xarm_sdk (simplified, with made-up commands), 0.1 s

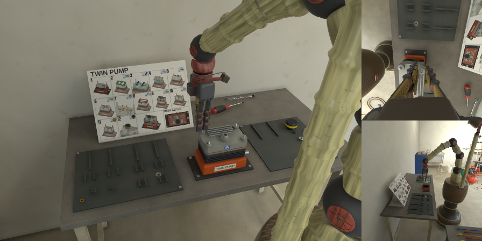R 514 222 986, 0 -1 -100, 98 20 0, 20. Base. Camera -275 417 1582, 80 -12 -59, -15 -99 0
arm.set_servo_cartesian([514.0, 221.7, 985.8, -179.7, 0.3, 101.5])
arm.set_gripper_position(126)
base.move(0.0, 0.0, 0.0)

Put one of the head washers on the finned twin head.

arm.set_servo_cartesian([514.6, 221.4, 983.6, -179.7, 0.3, 101.5])
arm.set_gripper_position(91)
base.move(0.1, -0.1, 0.0)
